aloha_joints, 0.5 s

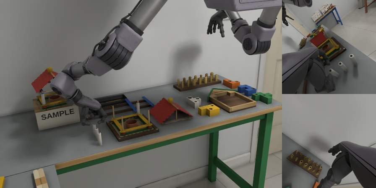R joints 14 -3 117 -3 -94 -1, 511 -258 317, 0 0 -100, 100 0 0, 96, tips 15 -12 123, 26 105 124, 5 106 125, -16 106 122, -40 102 103. L joints -1 43 64 81 -85 -116, 287 506 54, 0 0 -100, 0 100 0, 16, tips 15 -25 109, 23 -67 110, 5 -44 74, -11 -40 66, -27 -38 60. Torso joints 638. Base. Camera -826 727 628, 86 -34 -37, -39 -92 -5
[-0.014, 0.742, 1.120, 1.411, -1.480, -2.021, 0.16, 0.015, -0.025, 0.109, 0.023, -0.067, 0.110, 0.005, -0.044, 0.074, -0.011, -0.040, 0.066, -0.027, -0.038, 0.060, 0.249, -0.050, 2.033, -0.047, -1.636, -0.022, 1.00, 0.015, -0.012, 0.123, 0.026, 0.105, 0.124, 0.005, 0.106, 0.125, -0.016, 0.106, 0.122, -0.040, 0.102, 0.103, 0.638, 0.000, 0.000, 0.000]

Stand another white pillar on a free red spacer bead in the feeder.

[0.038, 0.699, 1.022, 1.365, -1.479, -2.080, 0.06, 0.015, -0.030, 0.109, 0.021, -0.058, 0.110, 0.005, -0.044, 0.074, -0.011, -0.040, 0.066, -0.027, -0.038, 0.059, 0.249, -0.050, 2.034, -0.046, -1.636, -0.022, 1.00, 0.015, -0.012, 0.123, 0.026, 0.105, 0.124, 0.005, 0.106, 0.125, -0.016, 0.106, 0.122, -0.040, 0.102, 0.103, 0.638, 0.000, 0.000, 0.000]
